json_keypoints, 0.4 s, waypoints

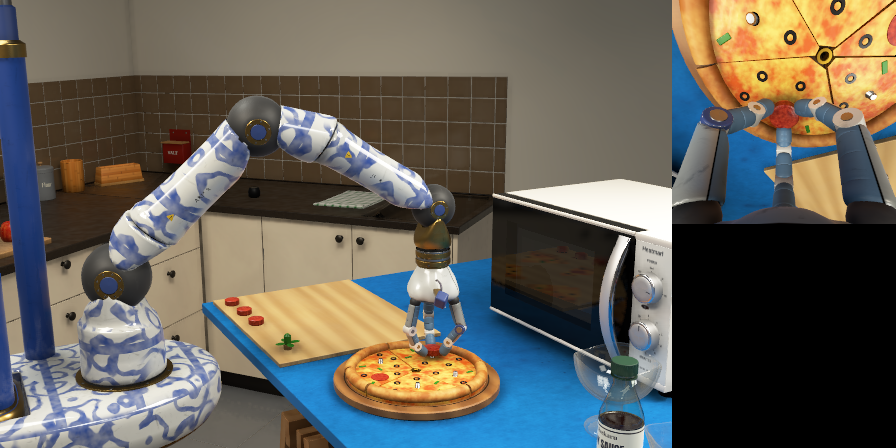R 563 -167 46, 1 0 -100, -60 80 0, 26, tips 0 -20 146, 17 11 146, -19 11 146. Base. Camera -159 -1321 579, 41 88 -22, 90 -43 -2
{"arm": {"points": [562.3, -167.8, 165.9, 576.8, -185.6, 45.9, 549.4, -149.0, 45.9], "thumb": [0.0, -20.3, 146.4], "index": [17.4, 10.8, 146.2], "middle": [-18.9, 10.8, 146.4]}, "base": [0.0, 0.0, 0.000]}

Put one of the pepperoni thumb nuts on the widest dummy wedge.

{"arm": {"points": [562.1, -167.2, 162.8, 565.0, -182.5, 42.8, 560.8, -151.8, 42.8], "thumb": [0.0, -10.2, 142.2], "index": [5.4, 4.5, 140.9], "middle": [-5.5, 1.8, 139.4]}}
